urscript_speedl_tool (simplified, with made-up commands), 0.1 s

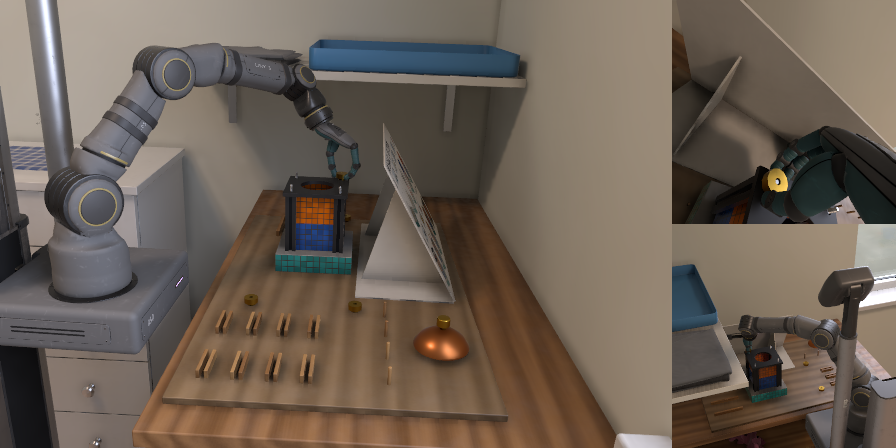R 24 349 1293, -1 100 1, 92 1 -40, 18, tips 12 23 104, 21 54 105, 5 53 105. Base. Camera 1344, 1 34 94, 100 -3 0

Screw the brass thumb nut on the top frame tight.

speedl(in_tool([0.000, 0.000, 0.000, 0.00, -0.03, -0.03]), a=5)
rq_move(242)
set_thumb([-0.006, -0.053, 0.011])
set_index([0.005, 0.033, 0.005])
set_middle([0.000, 0.019, 0.005])
set_base([0.000, 0.000, 0.00])
